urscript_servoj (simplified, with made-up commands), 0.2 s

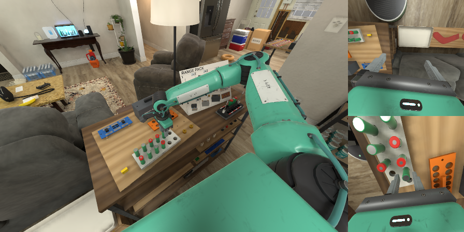R joints 99 41 -114 115 -91 71 -26, 506 -174 75, -1 0 -100, 99 15 -1, 36. L joints 151 69 -123 123 120 -100 50, 405 350 366, 0 0 -100, 0 100 0, 110. Torso joints 626. Base. Head -28 45. Camera 127 -37 599, 62 -33 -71, -46 -89 0
right: servoj([1.7319, 0.7216, -1.9958, 2.0064, -1.5886, 1.2335, -0.4558])
right: rq_move(172)
left: servoj([2.6330, 1.2053, -2.1484, 2.1437, 2.0909, -1.7523, 0.8802])
left: rq_move(0)
set_torso([0.626])
set_base([0.000, 0.000, 0.0000])
set_head([-0.4806, 0.7850])

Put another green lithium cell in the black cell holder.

right: servoj([1.7185, 0.7181, -2.0056, 2.0028, -1.6063, 1.2190, -0.4507])
left: servoj([2.6313, 1.2072, -2.1500, 2.1466, 2.0880, -1.7498, 0.8809])
set_torso([0.627])
set_head([-0.4785, 0.7847])
